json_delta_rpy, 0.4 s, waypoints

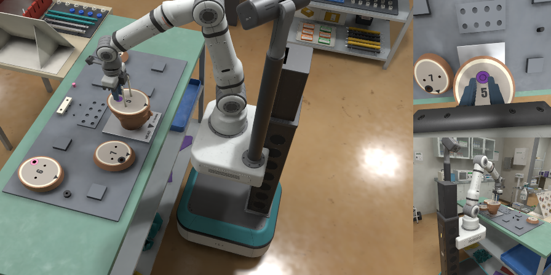R 474 114 181, 0 -1 -100, 1 -100 1, 21. Base. Camera -98 1051 1293, 14 -59 -79, -96 -26 3

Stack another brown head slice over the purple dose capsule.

{"arm": {"position": {"x": 19.0, "y": 52.2, "z": 5.1}, "rotation": {"roll": -10.0, "pitch": -0.4, "yaw": 6.0}, "grip": 0.67}, "base": {"forward": 0.1, "left": 0.0, "turn_left": 0.0}}
